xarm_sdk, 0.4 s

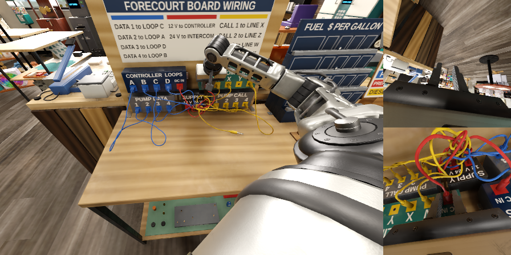R 508 -482 181, 44 -32 -84, 58 81 0, 25. L 445 329 242, 65 0 -76, 0 100 0, 27. Base. Head -40 43. Camera 104 -53 472, 56 -47 -68, -64 -77 0
right.set_servo_cartesian([508.4, -481.6, 181.3, -179.8, 33.2, 144.6])
right.set_gripper_position(194)
left.set_servo_cartesian([445.4, 328.9, 242.0, 180.0, 40.2, 179.9])
left.set_gripper_position(206)
base.move(0.0, 0.0, 0.0)
head.move(-39.9, 43.0)

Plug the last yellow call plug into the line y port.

right.set_servo_cartesian([467.3, -480.4, 217.3, -179.9, 29.1, 136.6])
left.set_servo_cartesian([445.3, 329.2, 242.2, 180.0, 40.2, 179.9])
head.move(-39.8, 43.0)
